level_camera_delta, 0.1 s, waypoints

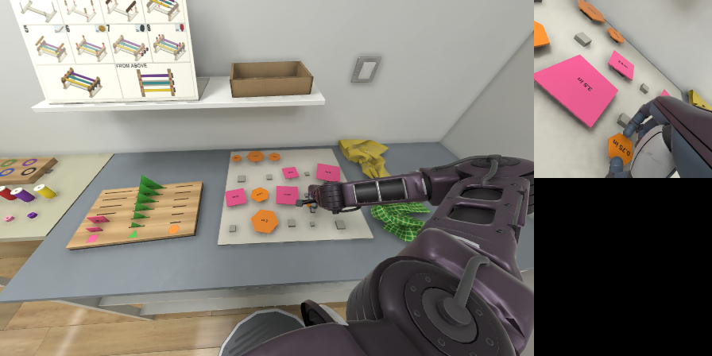R 155 532 367, 0 100 0, 4 0 100, 16, tips 14 19 91, 14 58 92, 5 38 54, -8 35 49, -18 35 44. Base. Head -28 47. Camera 556, 0 73 68, 100 0 0

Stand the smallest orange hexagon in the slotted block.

R500481501500500499484t501505499i501495499m500500500r500501499l500499501 B500500500 E495501
